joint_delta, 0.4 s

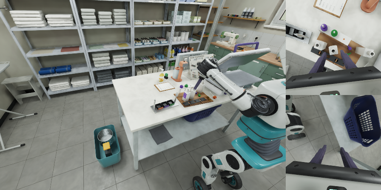R joints -43 19 23 130 -145 71 -72, 258 -360 728, 36 7 -93, 86 -41 31, 60. L joints 116 28 -117 89 -77 78 94, 535 180 1006, 14 11 -98, 64 -77 0, 60. Torso joints 376. Base. Camera -244 915 1610, 76 -21 -61, -25 -97 3

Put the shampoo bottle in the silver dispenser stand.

L471498474499478456494500 B500500500
